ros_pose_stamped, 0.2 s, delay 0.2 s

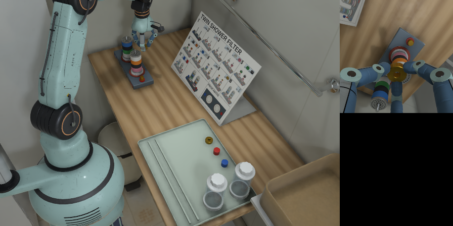R 350 -385 1042, 0 0 -100, -15 99 0, 23, tips 0 -19 146, 18 10 146, -17 11 146. Base. Camera -811 -107 1950, 63 -22 -75, -32 -95 1
pose: {position: {x: 0.3502, y: -0.3853, z: 1.0420}, orientation: {x: 0.073, y: -0.997, z: 0.000, w: 0.001}}
gripper: {position: 0.0234}
thumb: {thumb_x: 0.0000, thumb_y: -0.0188, thumb_z: 0.1462}
index: {index_x: 0.0176, index_y: 0.0100, index_z: 0.1465}
middle: {middle_x: -0.0171, middle_y: 0.0107, middle_z: 0.1460}
base: {forward: 0.0000, left: 0.0000, turn_left: 0.000}

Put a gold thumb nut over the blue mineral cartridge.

pose: {position: {x: 0.4411, y: -0.3550, z: 1.0551}, orientation: {x: 0.178, y: -0.984, z: -0.003, w: -0.001}}
gripper: {position: 0.0087}
thumb: {thumb_x: 0.0000, thumb_y: -0.0028, thumb_z: 0.1380}
index: {index_x: -0.0020, index_y: -0.0033, index_z: 0.1345}
middle: {middle_x: 0.0032, middle_y: -0.0006, middle_z: 0.1340}
base: {forward: -0.0001, left: 0.0000, turn_left: 0.000}
